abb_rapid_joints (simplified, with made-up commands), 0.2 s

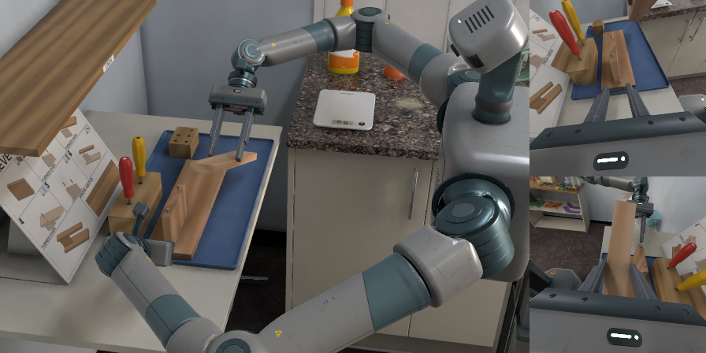R joints 87 59 -89 100 -44 54 -63, 606 -177 184, 3 83 -56, 100 -4 -1, 54. L joints 65 36 -66 82 -67 60 -57, 695 58 84, 3 -82 -57, -100 -4 0, 40. Torso joints 737. Base. Camera 201 1258 1136, 17 -81 -56, -98 -21 0
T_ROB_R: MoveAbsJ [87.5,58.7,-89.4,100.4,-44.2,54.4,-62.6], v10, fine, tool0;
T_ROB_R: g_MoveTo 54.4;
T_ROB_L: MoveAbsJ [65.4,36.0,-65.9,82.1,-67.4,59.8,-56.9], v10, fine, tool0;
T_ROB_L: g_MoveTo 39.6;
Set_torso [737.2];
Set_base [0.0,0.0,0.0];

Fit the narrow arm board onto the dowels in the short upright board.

T_ROB_R: MoveAbsJ [96.2,58.9,-96.8,107.3,-56.3,49.3,-44.1], v200, fine, tool0;
T_ROB_R: g_MoveTo 44.4;
T_ROB_L: MoveAbsJ [65.7,36.0,-65.8,82.3,-67.3,59.9,-56.6], v10, fine, tool0;
Set_torso [734.5];
Set_base [0.0,0.2,0.0];
